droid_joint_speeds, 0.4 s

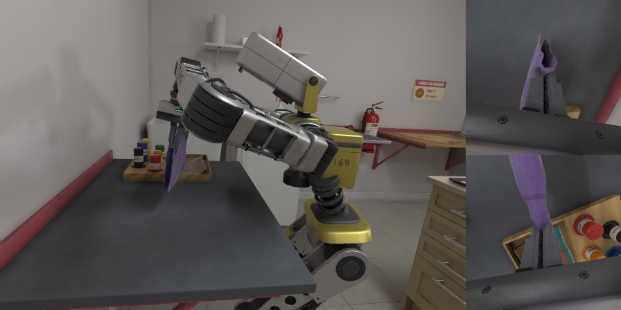R joints 101 27 -71 100 97 -101 -20, 427 -54 186, 16 16 -97, 98 9 17, 2. L joints 112 40 -83 108 -77 102 -15, 410 144 187, 17 2 -98, 98 9 17, 3. Torso joints 269. Base. Camera 207 861 363, 5 -97 -25, -100 -7 6

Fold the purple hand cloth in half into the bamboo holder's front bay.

[0.00, 0.00, 0.00, 0.00, 0.00, 0.00, 0.00, 0.96, 0.00, 0.00, 0.00, 0.01, 0.00, 0.00, 0.01, 0.96, 0.000, 0.000, 0.000, -0.079]
